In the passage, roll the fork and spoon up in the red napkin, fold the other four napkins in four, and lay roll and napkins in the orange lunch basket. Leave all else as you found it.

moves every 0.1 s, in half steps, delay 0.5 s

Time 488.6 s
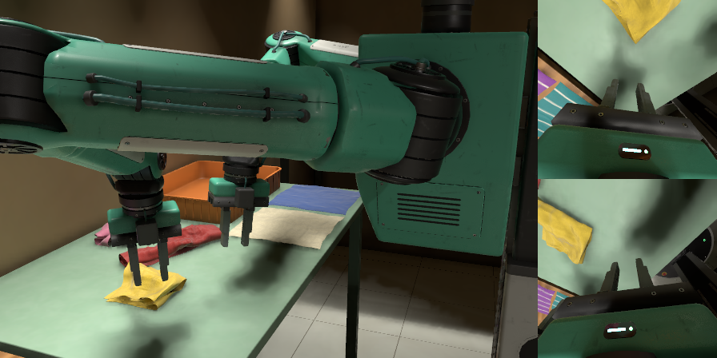C515 R483601492490599495593511536031e511511576 L451601452503600509594495532033e447512360

R518504473500532496500 L539504470495530502500
R519504476502528496500 L537504474495528502500
R518504478502526496505 L535504475496526503497
R514502480502524496500 L531502477497522501500
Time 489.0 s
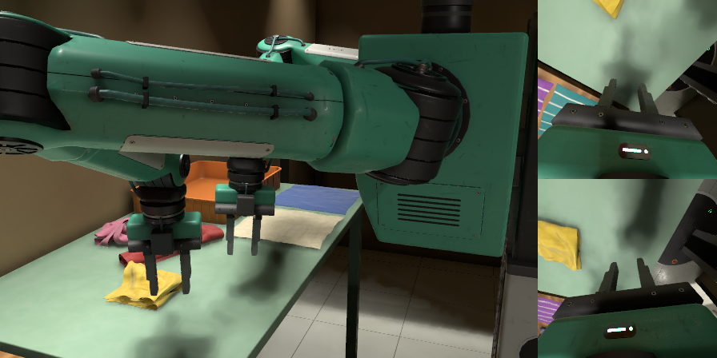C515 R487603485494600496599507509035e506514571 L461603444502600506600498507040e449511356

R512502481502522496500 L528502480497520501500
R511502483501518498500 L523502485497518501503e503512490
R510500489501514498500 L520502487497514501500e502512492
R507500495 L512500493e500500500
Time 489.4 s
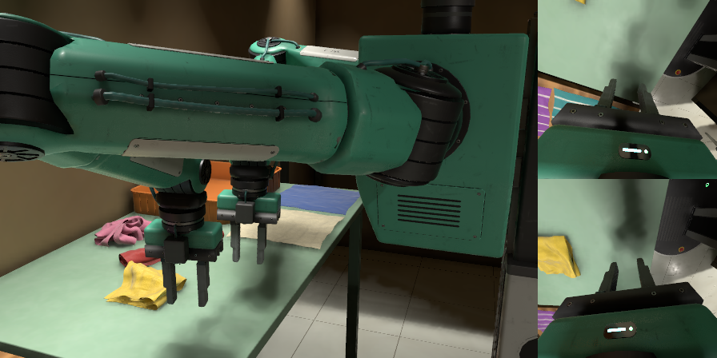C515 R491604478497600499598503482035e502515564 L470604436501600502598500481040e451511353

R503500499498502499500 Le499498502
R502498501
hold
hold
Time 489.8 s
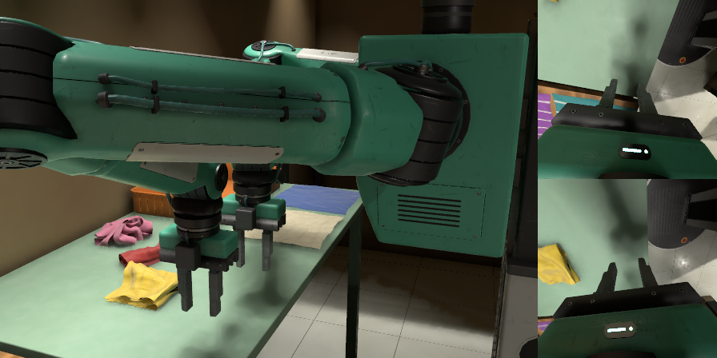C515 R493605474500600500594501466040e499517560 L475605432500600501594500465040e452513350

hold
hold
L504498502
R503500504
